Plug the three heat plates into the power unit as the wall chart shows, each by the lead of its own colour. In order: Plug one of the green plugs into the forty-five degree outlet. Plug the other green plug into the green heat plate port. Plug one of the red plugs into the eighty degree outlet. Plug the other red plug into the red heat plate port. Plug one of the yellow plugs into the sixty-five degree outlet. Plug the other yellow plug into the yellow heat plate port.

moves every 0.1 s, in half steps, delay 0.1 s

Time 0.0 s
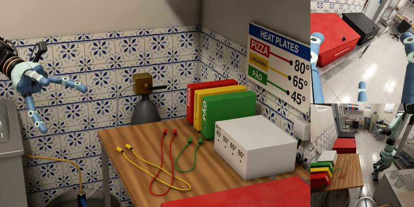C522 R441604522574530440435508424142t500418647i571541647m429541647e354540498

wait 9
Rt500501500i499500500m501500500
R505500503t500512500i490494500m510494500
R509500503
R509500501t500510499i491495499m509495499
Rt500507499i491495499m509495499
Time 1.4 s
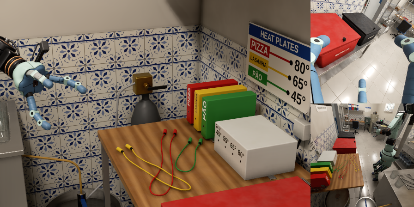C522 R442604523574530440435508424125t500429647i561535647m439535647e354540499

Rt500506500i490495500m510495500
Rt500505500i490494500m510494500
Rt500506500i489494500m511494500
Rt500507500i490494500m510494500
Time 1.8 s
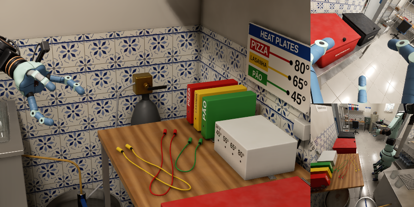C522 R443604523574530440435508424103t500437647i550529647m450529647e354540499

Rt500508500i490494500m510494500
Rt500509500i490494495m510494495
Rt500509500i490494492m510494492 B502501501
Rt500509500i488493487m512493487 B511505506
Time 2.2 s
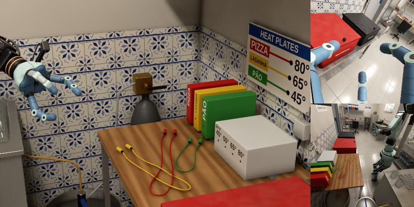C522 R443604523574530440435508424076t500447646i537521644m463521644e354540499

Rt500511495i490494490m510494490 B523511512
R508502506t500512492i491494494m509494494 B535517518
Rt500512489i491495498m509495498 B544522522
Rt500513491i489494500m511494500 B550526526
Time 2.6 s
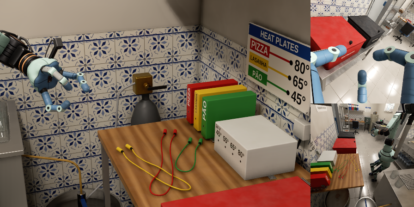C522 R453604533577530443439508421047t500462640i524514633m476514633e363540505

Ri496498500m504498500 B553528528
Rt500507497i496497500m504497500 B554528528
Rt500505499i497498500m503498500 B550525527
Rt500505500 B543521523
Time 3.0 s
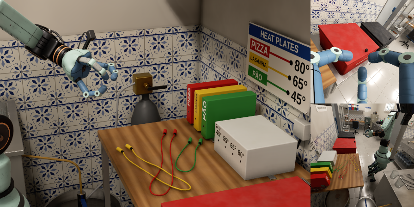C522 R473605557581530450446508416028t500474633i517510633m483510633e385540520

Rt500505500 B535517518
Rt500506500 B524512513
Rt500505500 B511506506
Rt500502499i497498498m503498498
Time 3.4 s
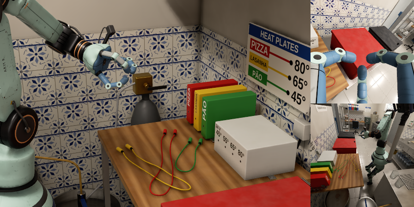C522 R484605571584530454450508414020t500480633i515508633m485508633e400540532

Rt500501500i500501500m500501500
Rt500501500i501501500m499501500
hold
hold
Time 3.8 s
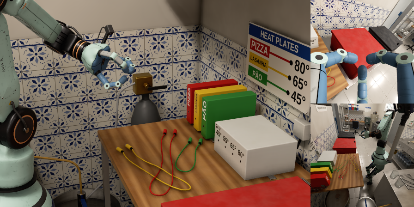C522 R483604570584530454450508414018t500482633i514508632m486508632e400540532

hold
hold
hold
R500504500503502501500
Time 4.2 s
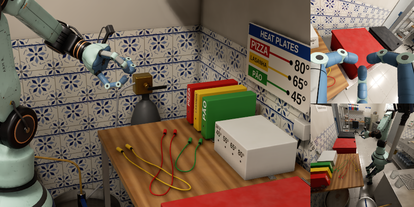C522 R483604570584530454450508414019t500483633i515509633m485509633e400540532

R500516500508506504500
R499528503515512508500
R495540506523520512500
R492554507532528515500
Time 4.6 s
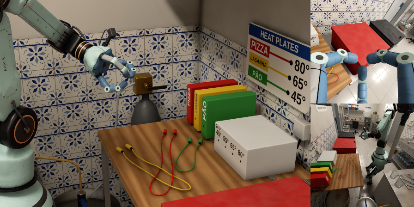C522 R483609571579537451444513418019t500483633i515509633m485509633e401539534

R487566512539534517500
R481574521543542518500
R478580530548552518500
R474586544554562518500
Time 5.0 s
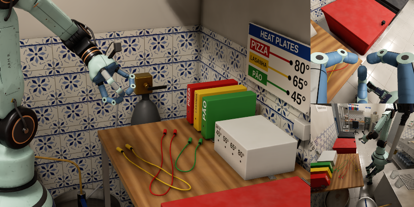C522 R478625574558561446421525444019t500483633i515509633m485509633e405538543

R473586559558570517500
R475586573559580515500
R482580588557588513500
R493574603557596513500
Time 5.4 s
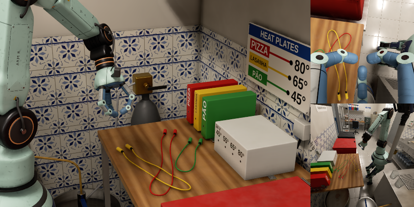C522 R472645588520588456404526509019t500483633i515509633m485509633e414539557

R509568615557604513500
R528558619552610513500
R549548621549614514500
R571540616545614515500
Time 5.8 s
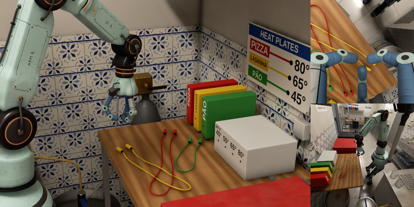C522 R474659615489599492442500582019t500483633i515509633m485509633e429545570

R590534606543612516500
R606530590539610517500
R619524571535606518500
R624522553533600519500
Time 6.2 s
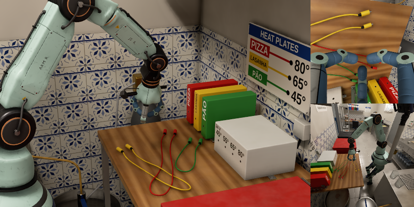C522 R494667638487594533524471593019t500483633i515509633m485509633e445554577

R622520535531594517500
R617518519526584517500
R605516506524574515500
R592514498521562514500
